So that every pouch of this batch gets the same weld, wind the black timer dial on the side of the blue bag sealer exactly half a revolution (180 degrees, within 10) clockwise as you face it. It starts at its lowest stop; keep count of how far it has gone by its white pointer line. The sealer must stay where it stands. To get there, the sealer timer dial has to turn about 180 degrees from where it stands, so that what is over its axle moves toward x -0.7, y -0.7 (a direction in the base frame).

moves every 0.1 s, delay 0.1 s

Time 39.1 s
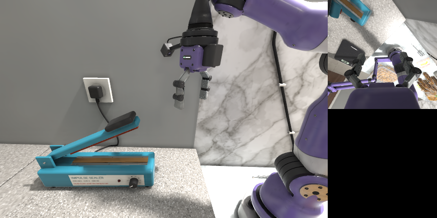C524 R518524313500600500573500568082

hold
R494504497500502501500
R485510493499505501460
R477515488499508502460
R472519484499510503460
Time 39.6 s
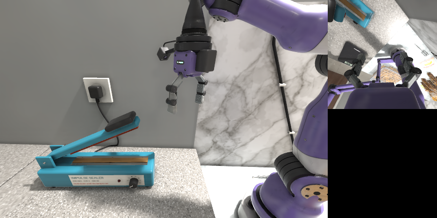C524 R514527310499600499577501564082

R470522480499511503460
R470525477499512503472
R471527476500513503500
R472528477501515504500
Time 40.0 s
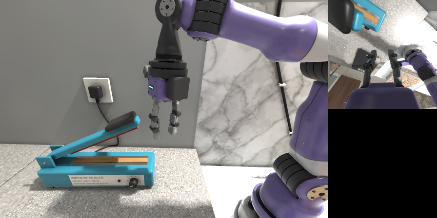C524 R501538301495600499587505550033

R473529479503517504500
R475530483505519505500
R478530490506520505500
R482527498506519505500
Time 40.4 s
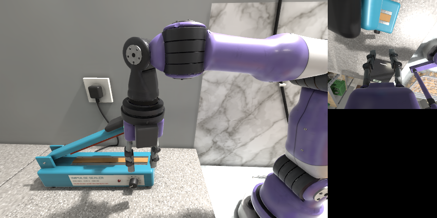C524 R489552293490599507596508525033

R487521503505516505500
R491515506504513505500
R495510506503509503500
R497506504502505502500
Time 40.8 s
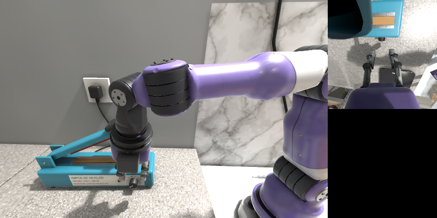C524 R484561294487598517599513504033

R498502502
hold
R500500500501500500500
hold
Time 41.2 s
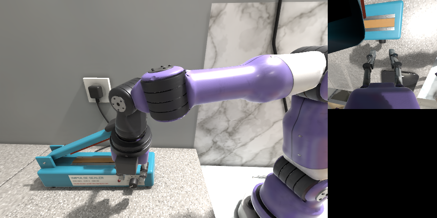C524 R484562295486597519599514501033

hold
R500501501
R499506502499500498500
R498512503498500496500
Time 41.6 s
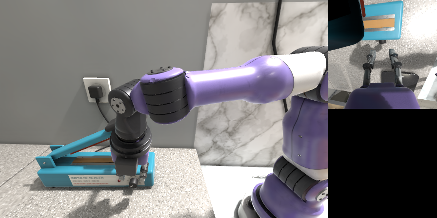C524 R484562295486597520599514501033

R497517504498499495500
R497519505498499494500
R497518505498500494500
R498516505498500496500
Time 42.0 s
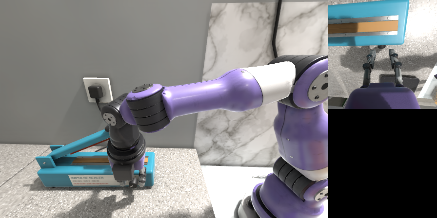C524 R482570297495599516600505501033

R499514504498500497500
R499511503499500498500
R499507502
R500504501500500499500
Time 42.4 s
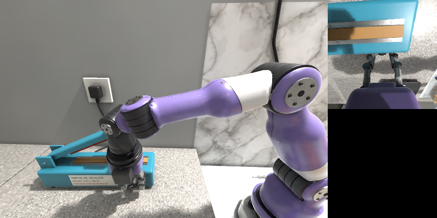C524 R482576299499599514600500501033

hold
hold
hold
R500500500500500500484
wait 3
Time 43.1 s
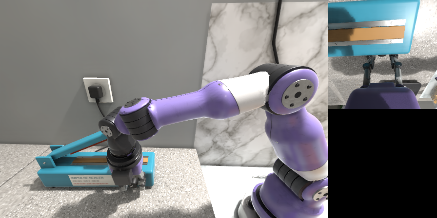C524 R482576299500599514600500501033

hold
R500500500
R500500500501500503500
R500500500502500510494
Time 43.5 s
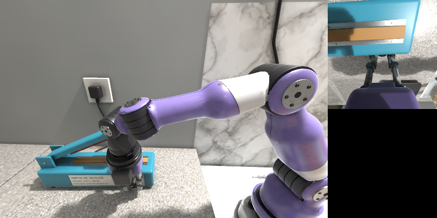C524 R482576299500599514600500501022

R501500500502500515500
R501500501502500516500
R501500501502500516500
R501500501501500517500
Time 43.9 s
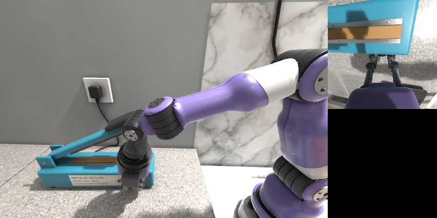C524 R482576299480597517598520501022

R501500501500500517500
R501500501500500516500
R501500501500500516500
R500500501500499515500
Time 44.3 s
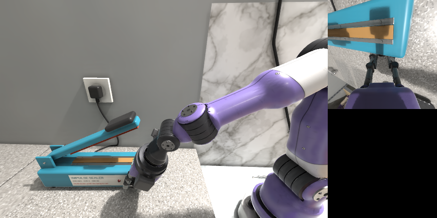C524 R482576299455588517589546501022

R500500501499499515500
R500500501499499515500
R500500501500500514500
R500500501500500514500
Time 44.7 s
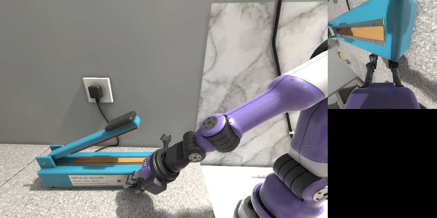C524 R482576299434574515575566501022

R500500501499499514500
R500500501499499513500
R500500501500500511500
R500500501500500509500
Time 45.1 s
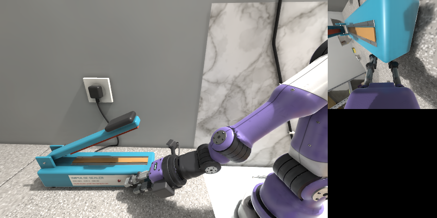C524 R483577299419558513558581501022

R500500501500500506511
hold
R500500501500500500500
hold
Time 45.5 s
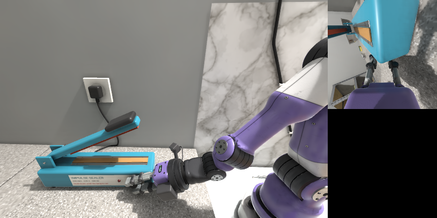C524 R483577299414549513550587501024

hold
hold
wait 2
R499500500500501493500
R499499500501501485500
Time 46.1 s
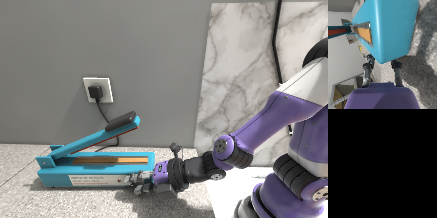C524 R483577299414550513550586501033

R500499500501501480500
R500499500501501478500
R499499500501501477500
R499500500501502476500
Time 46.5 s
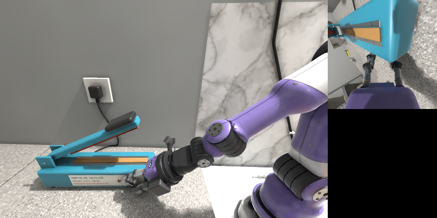C524 R482576299431571515572569501033

R500500500501501474500
R500500499501500473500
R500500500501500474500
R499500500499500475500
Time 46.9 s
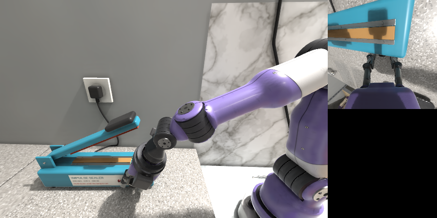C524 R482576299464592517593536501033

R499500500498500477500
R500501500497500482484
R500501500498500491500
R500500500
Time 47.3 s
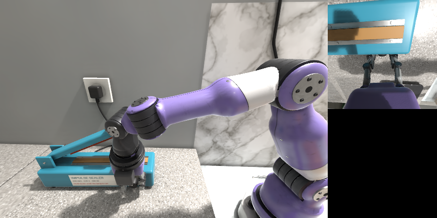C524 R482576299498599515600502501033

R500500500500500500500
R500500500
hold
R500500500500500501500
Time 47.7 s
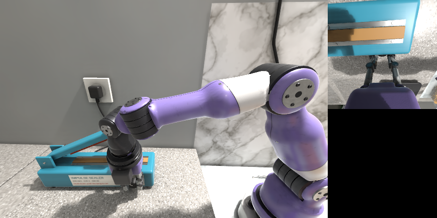C524 R482576299500599514600500501022

R500500500502500506494
R500500500503501512500
R501500500502501516500
R501500500501500517500
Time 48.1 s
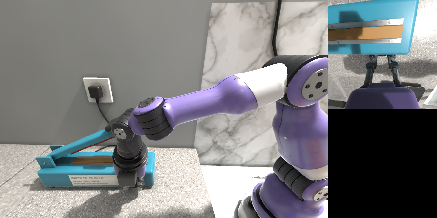C524 R482576299487598517599513501022

R501500500501500517500
R501500500501500516500
R500500500500500516500
R500500500499500516500
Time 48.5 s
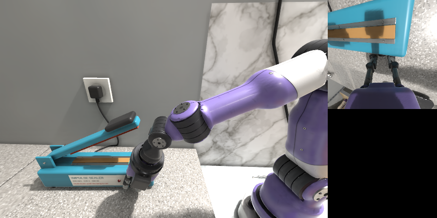C524 R482576299461590518592540501022

R500500501499499516500
R500500501499499515500
R500500501500500515500
R500500500500500515500
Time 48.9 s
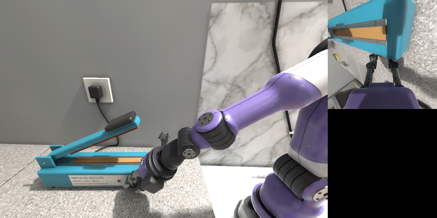C524 R482576299439578516579561500022

R500500501500499514500
R500500501499499513500
R500500501500499513500
R500500501500499512500
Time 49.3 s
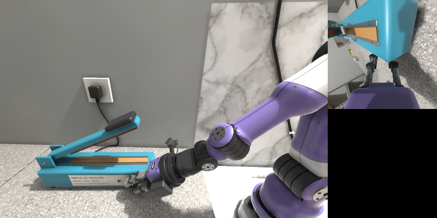C524 R483576299423562514563578500022

R500500501500499510500
R500500500500500508511
R500500500500500505500
hold
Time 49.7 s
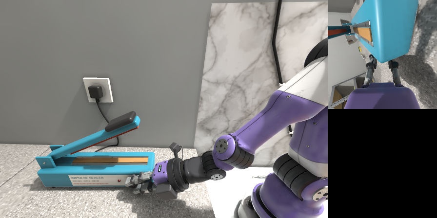C524 R483577299414550513550586500022

hold
hold
hold
hold
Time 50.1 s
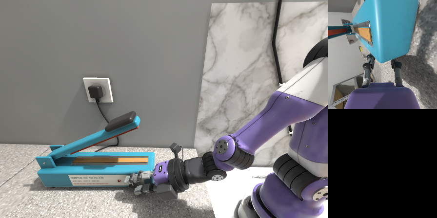C524 R483577299414550513550587500033

hold
R499500501501501492500
R499500500501501485500
R500499500501501481500
R500499500501501478500
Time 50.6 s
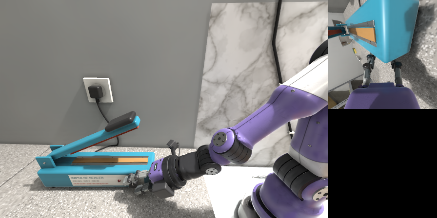C524 R482577299423562515563578501033

R499499500501501476500
R499500500501501475500
R500500499501501475500
R500500499501501474500
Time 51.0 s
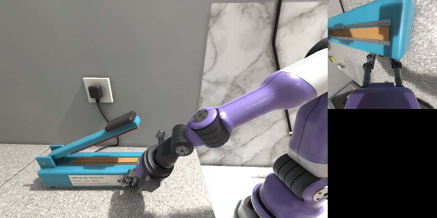C524 R482576299451585517587550501033

R500500500500500473500
R499500501499500474500
R499501500498500478500
R500501499497500483484
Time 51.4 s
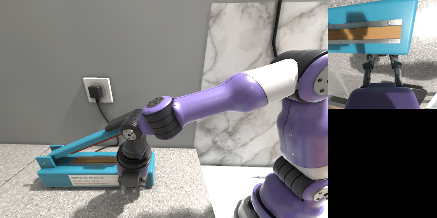C524 R482576299488598517599512501033

R500500500498500490500
hold
hold
hold
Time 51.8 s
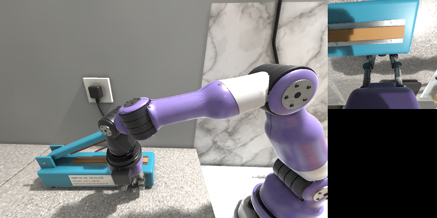C524 R482576299500599514600500501029

hold
R500500500500500501500
R500500500501500506494
R501500500503500512500
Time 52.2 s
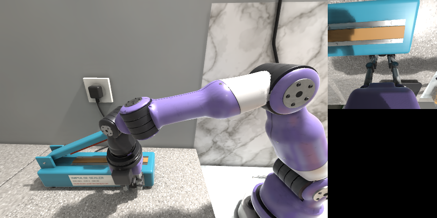C524 R482576299498599515600502501022

R501500500503500516500
R501500500501500517500
R501500500500500517500
R501500500500500516500
